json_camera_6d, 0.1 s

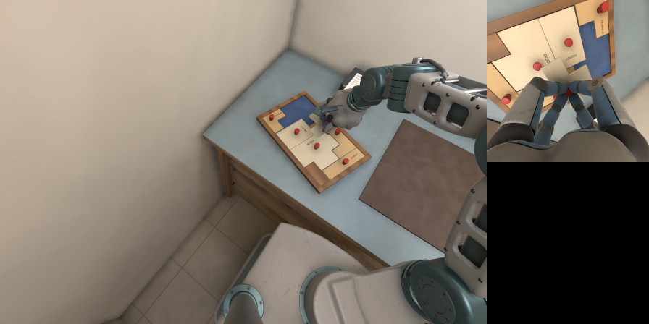R 277 -134 757, -9 13 99, 53 -83 16, 11, tips 0 -15 156, 17 0 157, 0 15 157, -14 0 156. Base. Camera 726, 0 -44 -90
{"arm": {"position": [0.277, -0.134, 0.757], "rotation": [-0.844, -0.537, -0.002, 0.530, -0.833, 0.155], "gripper": 0.011, "thumb": [0.000, -0.015, 0.156], "index": [0.017, 0.000, 0.157], "middle": [0.000, 0.015, 0.157], "ring": [-0.014, 0.000, 0.156]}, "base": [0.000, 0.000, 0.000]}

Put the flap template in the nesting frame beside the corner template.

{"arm": {"position": [0.235, -0.164, 0.777], "rotation": [-0.812, -0.583, 0.020, 0.579, -0.803, 0.140], "gripper": 0.000, "thumb": [0.000, 0.005, 0.145], "index": [-0.015, 0.000, 0.135], "middle": [0.000, -0.016, 0.136], "ring": [0.014, 0.000, 0.137]}, "base": [0.000, 0.000, 0.000]}
